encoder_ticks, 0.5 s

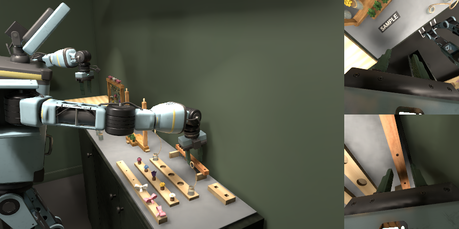R joints 96 38 -94 51 89 -73 109, 631 -394 59, 15 0 -99, 98 -10 15, 44. L joints 135 75 -109 122 -75 97 -3, 348 362 236, -1 -1 -100, -76 -65 2, 51. Torso joints 502. Base. Camera 45 -1235 602, 46 83 -31, 87 -49 1
3135,2479,976,2627,3062,1221,3293,44,3586,2897,804,3433,1200,3149,2013,51,502,0,0,2048

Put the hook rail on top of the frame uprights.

3126,2472,978,2615,3061,1229,3287,4,3586,2897,804,3433,1200,3149,2013,51,502,0,0,2048
